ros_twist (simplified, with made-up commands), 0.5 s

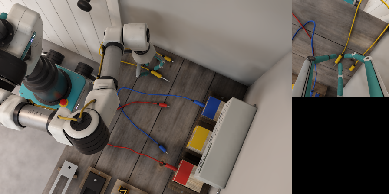R 460 165 51, 17 -2 -99, 12 99 0, 30, tips 0 -21 199, 19 10 199, -18 10 199. Base. Camera 610 -214 1508, -8 18 -98, 92 40 0

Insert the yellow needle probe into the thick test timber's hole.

twist: {linear: {x: -0.001, y: 0.016, z: -0.075}, angular: {x: 0.00, y: 0.00, z: 0.04}}
gripper: {position: 0.030}
thumb: {thumb_x: 0.000, thumb_y: 0.000, thumb_z: 0.000}
index: {index_x: 0.000, index_y: 0.000, index_z: 0.000}
middle: {middle_x: 0.000, middle_y: 0.000, middle_z: 0.000}
cmd_vel: {linear: {x: 0.000, y: 0.000}, angular: {z: 0.000}}
